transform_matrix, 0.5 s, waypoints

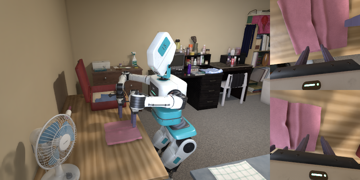R 404 -145 79, 4 0 -100, 2 -100 0, 52. L 320 18 71, 5 0 -100, 1 -100 0, 52. Base. Camera 546 1185 783, -19 -92 -34, -98 21 -2
right matrix: 0.999 0.020 0.041 0.404 0.020 -1.000 -0.002 -0.145 0.041 0.003 -0.999 0.079; gripper: 0.052
left matrix: 0.998 0.014 0.054 0.320 0.014 -1.000 0.001 0.018 0.054 0.000 -0.999 0.071; gripper: 0.052
base: 0.000 0.000 0.000

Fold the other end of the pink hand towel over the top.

right matrix: 0.999 0.019 0.047 0.502 0.020 -1.000 -0.004 -0.139 0.047 0.005 -0.999 0.063
left matrix: 0.998 0.013 0.053 0.309 0.013 -1.000 -0.004 -0.095 0.053 0.005 -0.999 0.057
